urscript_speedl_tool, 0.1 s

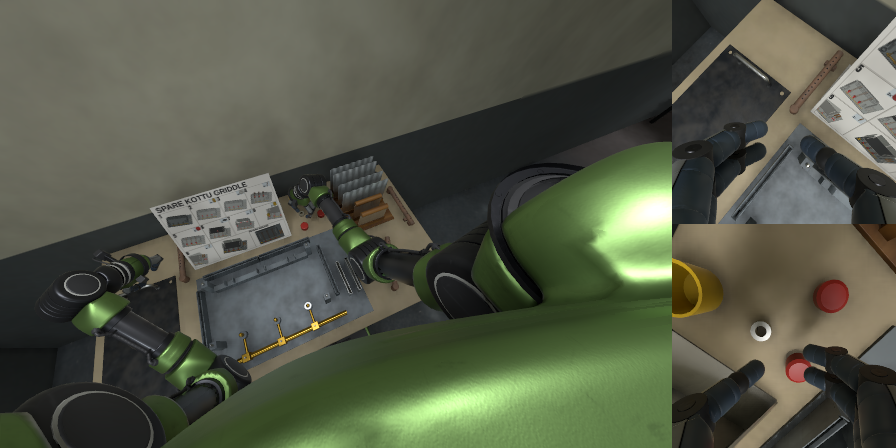R -145 848 525, 0 100 0, 93 0 -38, 35, tips 0 -26 145, 12 26 146, -12 25 146. L -555 648 185, -40 90 18, 53 7 85, 30, tips 0 24 146, 12 -23 147, -12 -23 147. Base. Camera 920, 0 88 48, 100 0 0

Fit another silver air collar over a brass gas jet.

speedl(in_tool([0.033, -0.049, 0.031, 0.00, 0.00, 0.00]), a=5) # right
rq_move(184) # right
set_thumb([0.000, 0.000, 0.000]) # right
set_index([0.000, 0.000, 0.000]) # right
set_middle([0.000, 0.000, 0.000]) # right
speedl(in_tool([0.000, 0.000, 0.000, 0.00, 0.00, 0.00]), a=5) # left
rq_move(194) # left
set_thumb([0.000, 0.000, 0.000]) # left
set_index([0.000, 0.000, 0.000]) # left
set_middle([0.000, 0.000, 0.000]) # left
set_base([0.000, 0.000, 0.00])
